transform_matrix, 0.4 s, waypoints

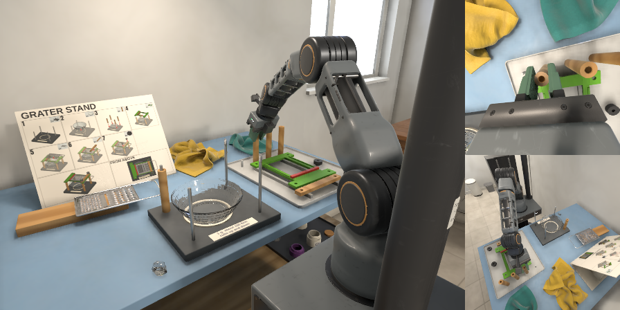R 652 -221 964, 51 -4 -86, -8 -100 0, 21. Base. Camera -163 477 1305, 76 -54 -36, -59 -81 -2
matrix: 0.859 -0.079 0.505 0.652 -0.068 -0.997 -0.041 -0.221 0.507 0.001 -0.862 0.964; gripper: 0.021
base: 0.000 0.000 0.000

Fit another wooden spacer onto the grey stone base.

matrix: 0.860 -0.066 0.506 0.647 -0.056 -0.998 -0.034 -0.213 0.508 0.001 -0.862 1.026; gripper: 0.000
